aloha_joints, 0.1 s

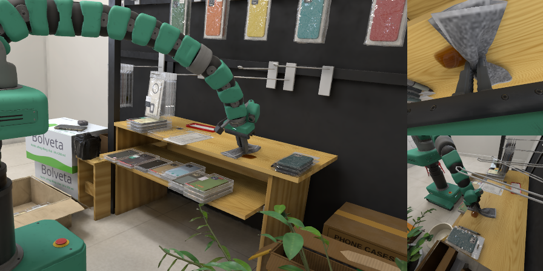R joints 12 29 12 7 18 14 -41, 769 -345 519, 43 -4 -90, 10 99 1, 8. Torso joints 118. Camera -264 -962 854, 76 60 -24, 63 -77 8
[0.205, 0.512, 0.207, 0.127, 0.312, 0.243, -0.711, 0.07, 0.118]

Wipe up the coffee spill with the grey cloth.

[0.235, 0.530, 0.212, 0.100, 0.333, 0.268, -0.740, 0.06, 0.118]
